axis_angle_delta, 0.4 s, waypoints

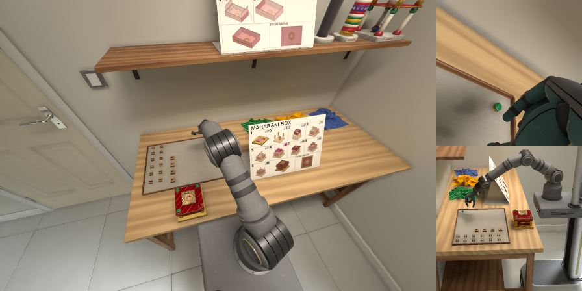R 638 40 68, -1 -1 -100, 89 -46 -1, 19, tips 12 18 104, 13 61 106, 5 37 63. Base. Camera 17 142 715, 65 -15 -75, -23 -97 0

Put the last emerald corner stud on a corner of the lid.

position: 5.7 -3.2 -3.2; rotation: 0.03 -0.08 1.00 7.5; gripper: 1.8; thumb: 0.0 0.0 0.0; index: 0.0 0.0 0.0; middle: 0.0 0.0 0.0
base: 0.0 0.0 0.0
